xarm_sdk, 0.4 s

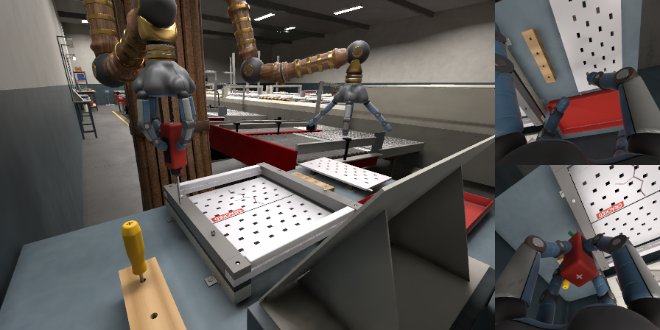R 506 -180 286, 1 1 -100, 95 32 1, 35, tips 0 -28 178, 30 -2 178, 2 27 178, -24 -2 178. L 518 519 239, 0 0 -100, -50 87 0, 54, tips 0 37 179, 144 0 159, 0 -37 179, -146 0 158. Base. Camera 1063 -339 420, -78 53 -33, 56 83 0
right.set_servo_cartesian([505.9, -180.2, 285.7, 179.3, -0.2, 108.4])
right.set_gripper_position(153)
right.move_thumb(0.0, -27.7, 177.6)
right.move_index(30.4, -2.0, 177.8)
right.move_middle(2.0, 27.1, 178.1)
right.move_ring(-24.5, -2.2, 177.8)
left.set_servo_cartesian([518.3, 518.7, 239.1, 180.0, -0.2, -150.2])
left.set_gripper_position(235)
left.move_thumb(0.0, 37.2, 178.8)
left.move_index(144.3, 0.1, 159.1)
left.move_middle(0.0, -36.5, 178.6)
left.move_ring(-145.8, 0.0, 157.5)
base.move(0.0, 0.0, 0.0)

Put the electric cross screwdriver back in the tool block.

right.set_servo_cartesian([583.3, -207.2, 288.0, 178.9, 0.1, 125.7])
right.set_gripper_position(89)
right.move_thumb(2.0, -6.7, 166.4)
right.move_index(-1.8, -0.1, 158.7)
right.move_middle(0.2, -5.7, 158.1)
right.move_ring(7.3, 0.6, 157.9)
left.set_servo_cartesian([518.1, 518.8, 238.8, 180.0, -0.2, -150.2])
left.move_index(147.3, 0.1, 156.2)
left.move_middle(0.0, -36.9, 178.7)
left.move_ring(-146.1, 0.0, 157.3)
base.move(0.2, 0.1, 0.0)
